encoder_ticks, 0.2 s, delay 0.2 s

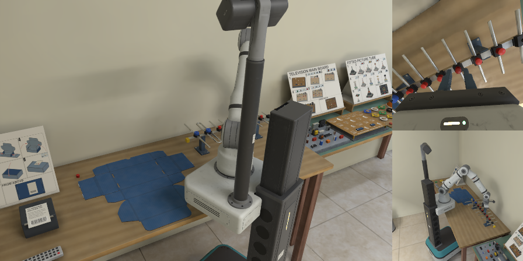R joints 61 38 103 0 39 -20, 325 -470 143, 0 0 -100, -65 -76 0, 28. Torso joints 548. Base. Camera -576 969 1003, 57 -65 -49, -74 -67 2
2737,2479,3221,2049,2491,1822,28,548,0,0,2048

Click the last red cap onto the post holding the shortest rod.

2660,2397,3306,2049,2488,1882,34,548,0,0,2048
